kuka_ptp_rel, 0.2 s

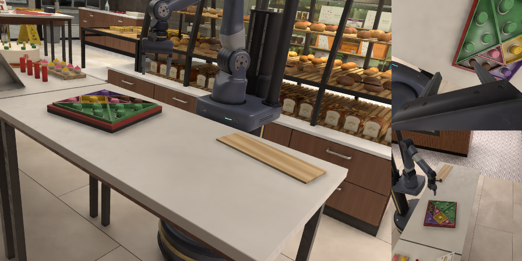R joints 25 15 104 0 61 -72, 370 -143 994, 0 0 -100, 73 -68 0, 79. Torso joints 491. Base. Camera 1285 745 1269, -75 -55 -36, -62 78 11

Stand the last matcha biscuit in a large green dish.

PTP_REL {A1 0.02, A2 -2.61, A3 1.77, A4 0.00, A5 0.85, A6 -0.02}
